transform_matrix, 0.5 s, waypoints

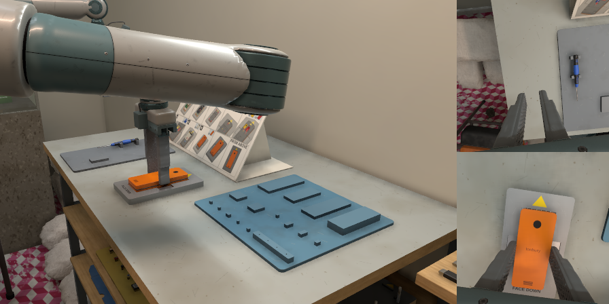R 506 -225 35, 0 0 -100, -45 -89 0, 55. L 733 172 158, 0 -1 -100, -41 -91 1, 23. Base. Camera -183 -810 402, 82 47 -33, 50 -87 0
right matrix: 0.891 -0.454 0.001 0.506 -0.454 -0.891 -0.001 -0.225 0.001 0.000 -1.000 0.035; gripper: 0.055
left matrix: 0.910 -0.414 -0.001 0.733 -0.414 -0.910 -0.006 0.172 0.002 0.006 -1.000 0.158; gripper: 0.023
base: 0.000 0.000 0.000

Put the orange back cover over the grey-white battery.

right matrix: 0.891 -0.454 0.000 0.506 -0.454 -0.891 0.000 -0.225 0.000 0.000 -1.000 0.035; gripper: 0.070
left matrix: 0.910 -0.414 -0.001 0.733 -0.414 -0.910 -0.006 0.172 0.001 0.006 -1.000 0.158
